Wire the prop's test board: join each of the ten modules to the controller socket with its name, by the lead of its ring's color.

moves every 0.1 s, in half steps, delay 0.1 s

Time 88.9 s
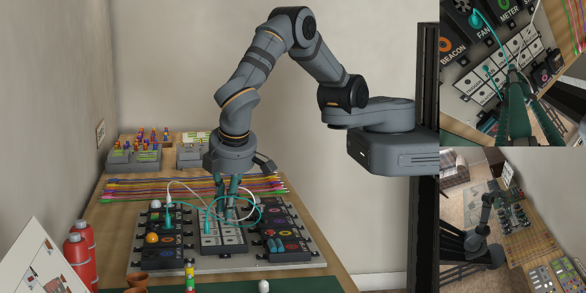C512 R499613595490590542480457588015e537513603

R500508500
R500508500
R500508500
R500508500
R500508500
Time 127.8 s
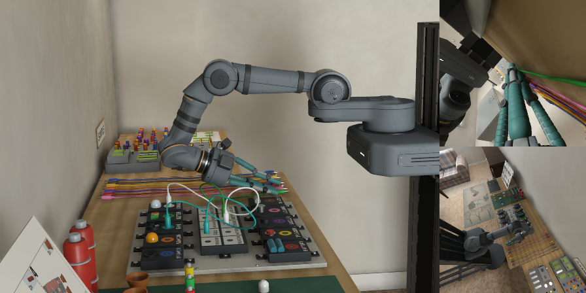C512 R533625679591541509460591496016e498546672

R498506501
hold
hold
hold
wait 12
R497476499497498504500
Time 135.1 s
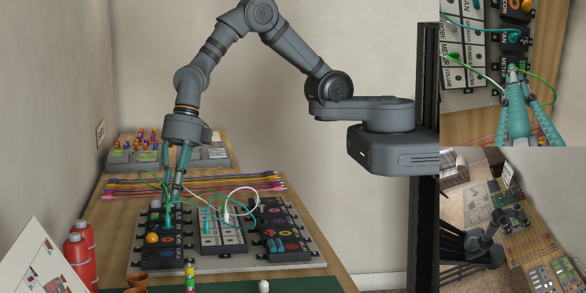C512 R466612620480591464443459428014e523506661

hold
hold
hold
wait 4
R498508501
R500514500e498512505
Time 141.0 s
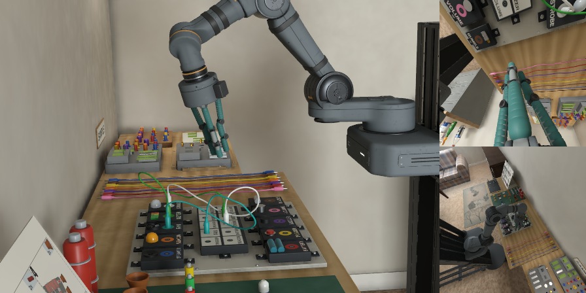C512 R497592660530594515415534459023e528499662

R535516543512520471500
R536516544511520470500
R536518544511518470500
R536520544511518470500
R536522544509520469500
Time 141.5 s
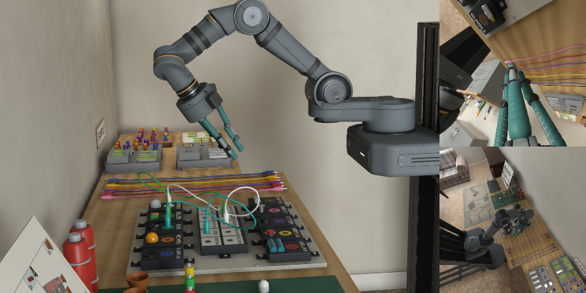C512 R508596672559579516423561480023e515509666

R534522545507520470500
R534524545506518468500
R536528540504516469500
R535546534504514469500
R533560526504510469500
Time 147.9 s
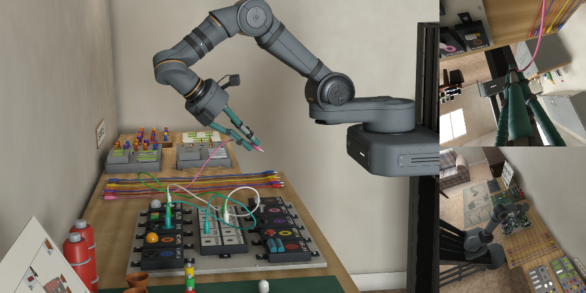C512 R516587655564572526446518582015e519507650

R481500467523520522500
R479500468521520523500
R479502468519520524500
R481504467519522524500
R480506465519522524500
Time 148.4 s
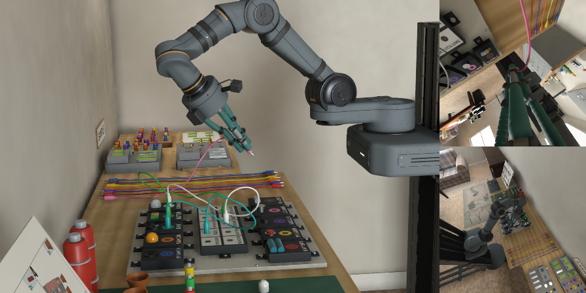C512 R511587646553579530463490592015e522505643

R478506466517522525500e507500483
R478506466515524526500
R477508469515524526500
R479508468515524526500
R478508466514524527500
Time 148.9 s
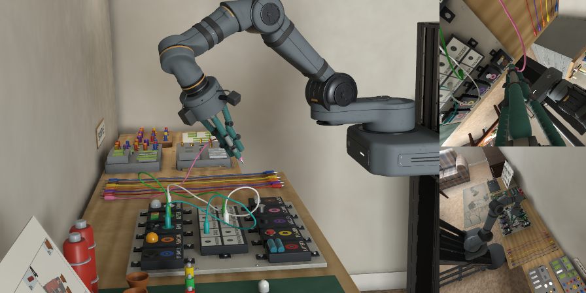C512 R505589637541585533489469594015e524506637

R479506468511524526500
R479512468511524526500
R479522468511526526500
R480538470509526527500
R480554474508524525500
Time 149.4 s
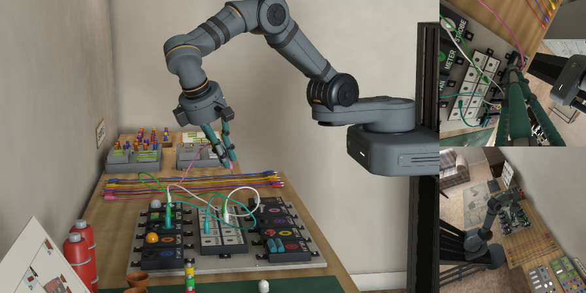C512 R499593628528590535521459589014e526507631

R485560479505520520500
R487556484502516517500
R492542488500510513500
R497528495500508509500
R498514496
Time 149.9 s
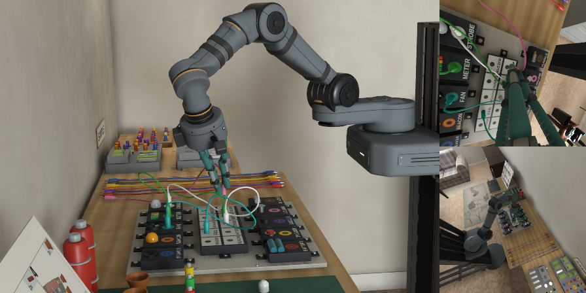C512 R496607623519592535540460582014e524511626

hold
hold
hold
hold
hold
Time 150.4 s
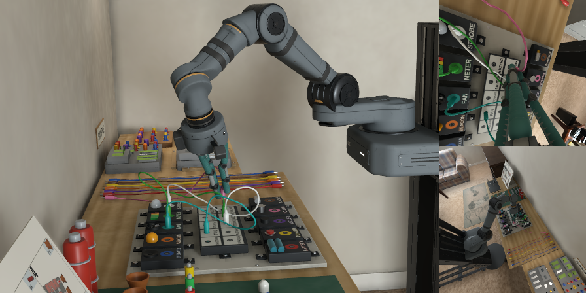C512 R496608623518592535542461582014e524511626

hold
hold
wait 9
R499508498504500500500
R497516495
R495516496504500500500
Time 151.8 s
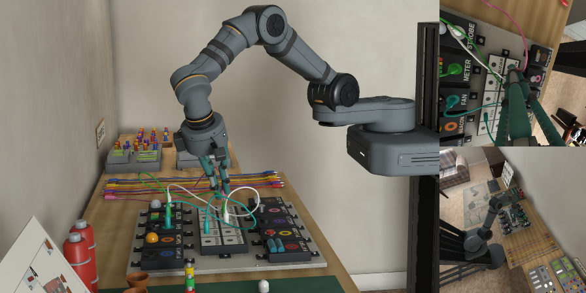C512 R496610622519591537542459581014e523513625

R497510499
R500508500
R502508499
R502508499
R501508502
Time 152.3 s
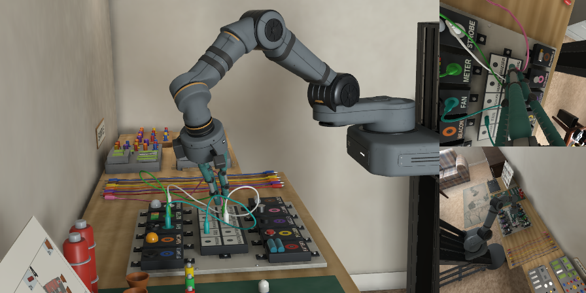C512 R495612622518591537542458581015e522514623

R501506502
hold
hold
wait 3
R500510500
R501518502
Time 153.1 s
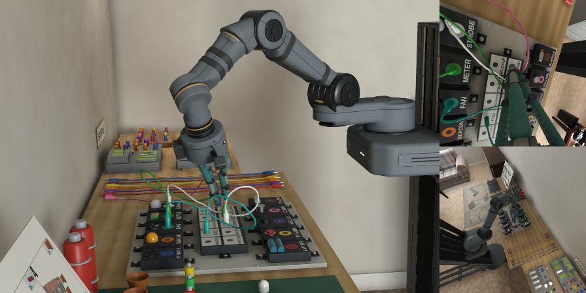C512 R495613622518591537542458581015e522515623

R501520502
R500520500
R500520500
hold
hold
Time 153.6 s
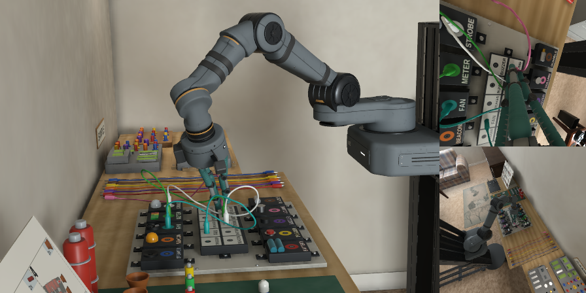C512 R495615622518591538542458580015e522516622

hold
hold
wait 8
R501504502
R501498502
hold
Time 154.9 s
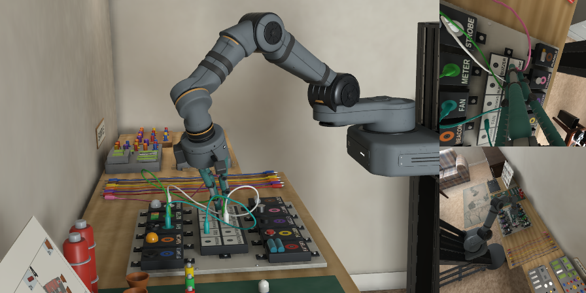C512 R495615622518591537542458581015e522515623

hold
hold
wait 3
R500498500500500500510
R500498500500500500508
hold
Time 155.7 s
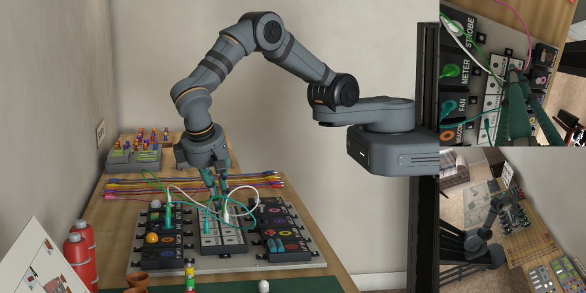C512 R495615622518591537542459581017e522515624

R500500500
hold
hold
R495476491499502503500
R488448481496504505500
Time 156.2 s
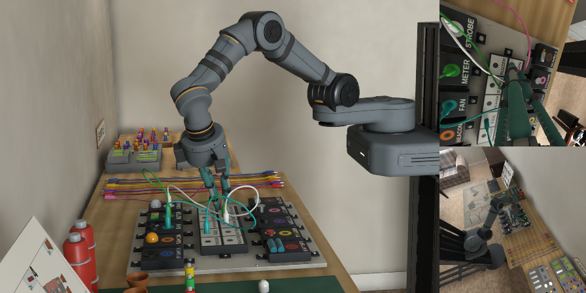C512 R495613621518591537543459581023e523514624

R483426475491508509500
R475414477489510514500
R467416492488514520500
R462426510485520523500
R459448530483522524500
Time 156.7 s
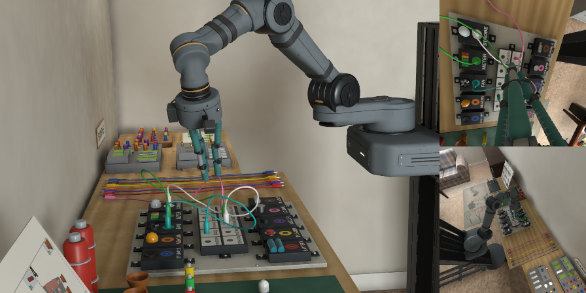C512 R487591618506597524557477579023e530503631

R458466541482520527500
R459478548484520526500
R462480549484522526500
R461482551484522526500
R459484552484522526500
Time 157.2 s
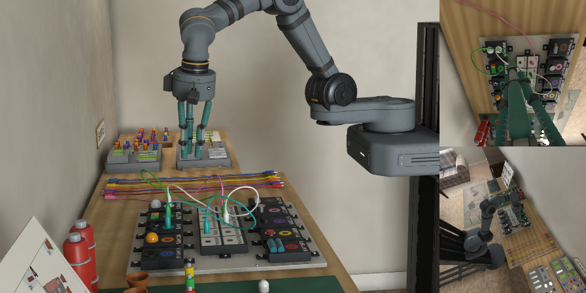C512 R476584631485598509575505566023e538493648

R459488552486522525500
R461492551487522527500
R461498551487522527500
R459502552487522527500
R457510553487522527500
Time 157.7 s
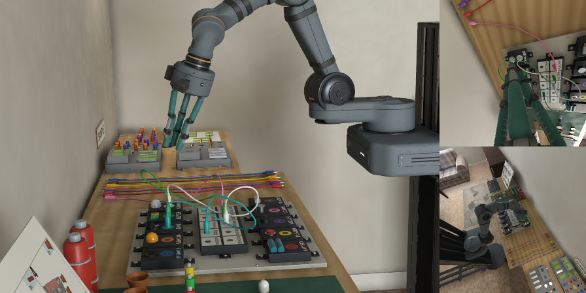C512 R465582646462592502582533546023e544489660

R459516552488522529500
R458520555488522529500
R458522550489520528500
R469520536493516522500
R482516518496510513500
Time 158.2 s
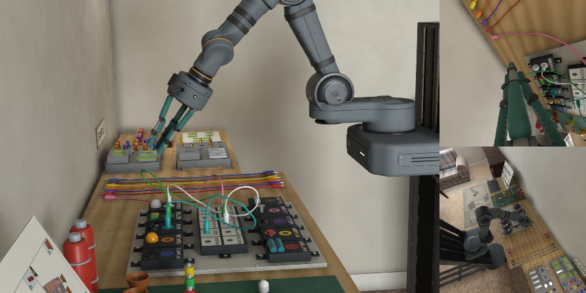C512 R454588659441581502578557525023e543490661

R487512514498506510500
R487512518497506508500
R487512518496508509500
R483514520497510513500
R477520530496514518500
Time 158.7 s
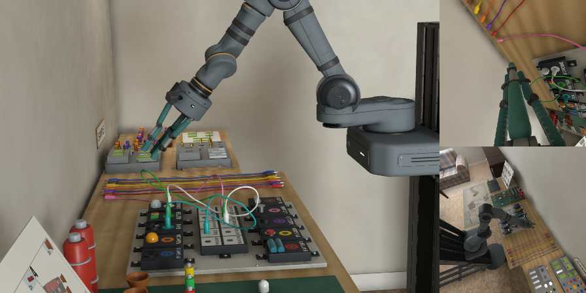C512 R450592664434575503574565517023e539494655

R471526540493516522500
R465534549495520525500e476558501
R460540554494522528500e471572508
R464546543493522530500
R464550536495522530500
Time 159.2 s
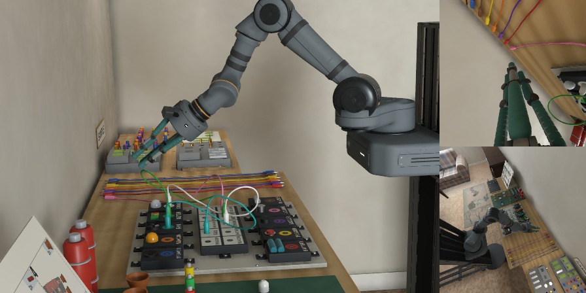C512 R441601675419557511558582500023e531510657

R471552526497520526500
R478548514498516523500
R485538505497512517500
R490526503499508512500
R494514501
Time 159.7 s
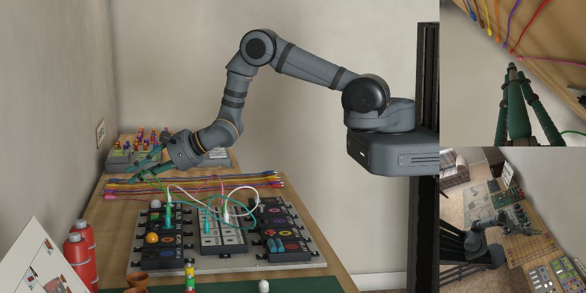C512 R435613680411542520541591491023e524528657

hold
R499502498500500500500
hold
hold
R488504499
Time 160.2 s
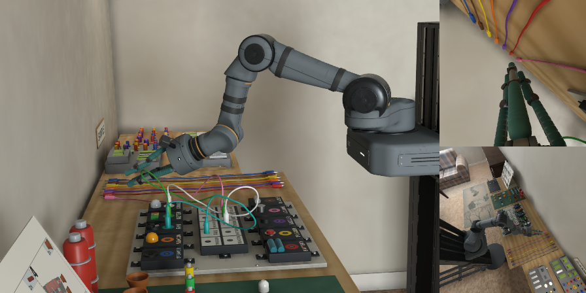C512 R435614680411541521540591491023e523529656

R475512499498502501500
R461522498
R450528494500502500500
R451528496
R461526498500502500500
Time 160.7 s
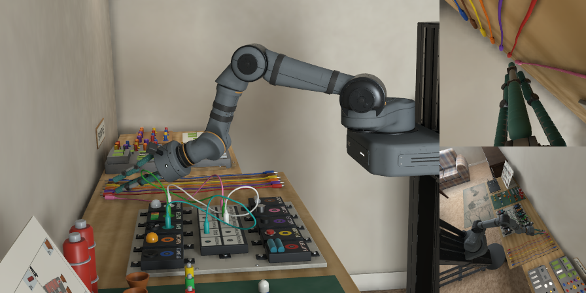C512 R424619679411541522540591490023e517537655

R475522499
R489518501
R496514500
R500512500500500500477
R500510500
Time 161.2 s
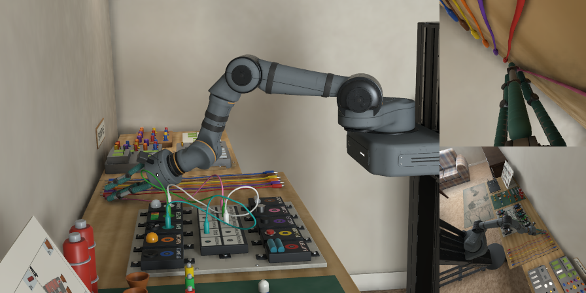C512 R420623679411540523539592490022e514543655

R500512500
R498512496
R497512495
hold
hold
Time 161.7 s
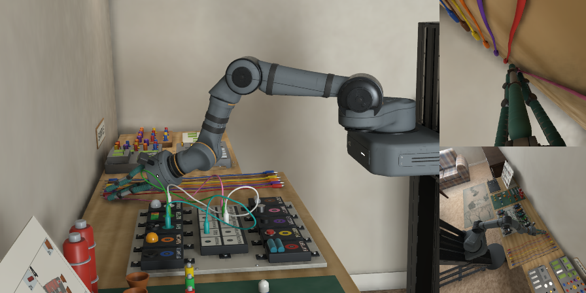C512 R420624679411540523539592490015e514543655

hold
R500512496
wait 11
R502480495500498496500
R506446495501496493500
R511412495502494490500
R519402488502490486500
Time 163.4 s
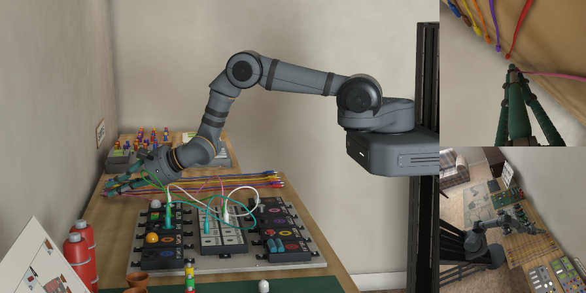C512 R421616678412543522542590491015e517531655

R527406477502486481500
R536414468504484478500
R548424458505480475500
R557436449507478474500
R561450444508478471500
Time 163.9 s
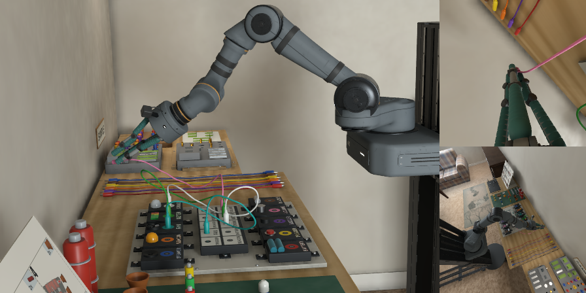C512 R431592670420559511559581502015e532504651

R560462442510478470500
R552470453508482476500
R542478463506484481500
R537482468505486484500
R544480462506484481500
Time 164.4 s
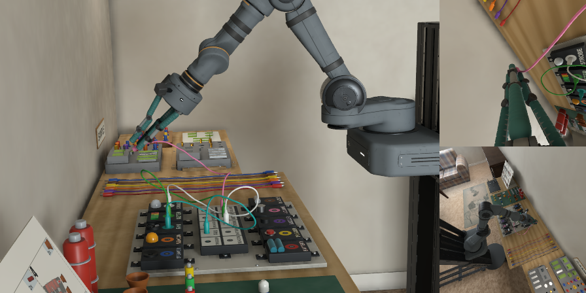C512 R445583657433574504573565519015e542491653

R558474450508480476500
R570472444511476472500
R574472442510474470500
R575474444510476470500
R576478450512476471500
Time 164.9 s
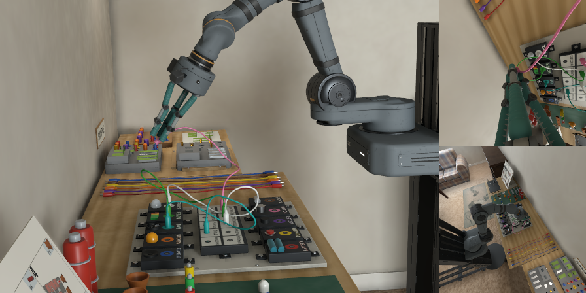C512 R463575643451587500580545540015e552487657

R578480456513476473500
R581484457513478473500
R584486462515478472500
R586488465515478472500
R587492467515478472500
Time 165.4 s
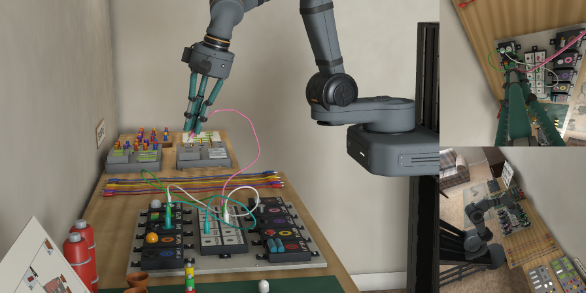C512 R485570632473596504577519561015e557486653

R588496471517478471500
R588502471517478471500
R587510472517478471500
R585526473517480471500
R579546475518480473500
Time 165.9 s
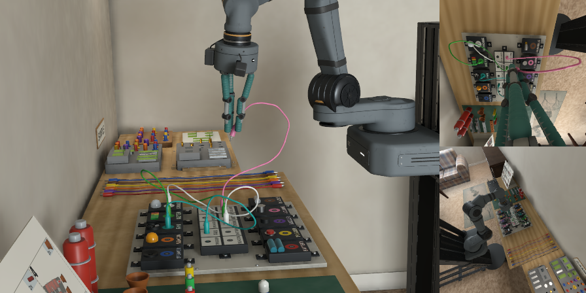C512 R509571624496599516564490577015e558486645

R567564477518482473500
R554580479515486477500
R539590485511488481500
R526592489508490485500
R516584492505492488500
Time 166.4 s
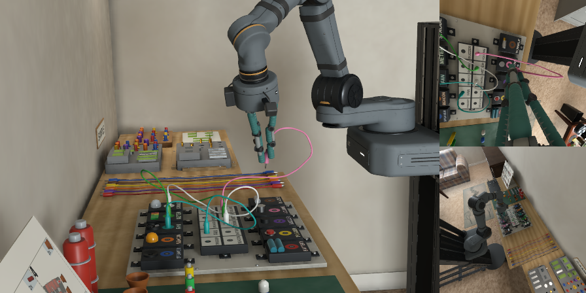C512 R524592619514594532547466581015e548492629

R511572495504496494500
R507554496501498497500
R504536498501498497500
R502520499499498498500
R499508498
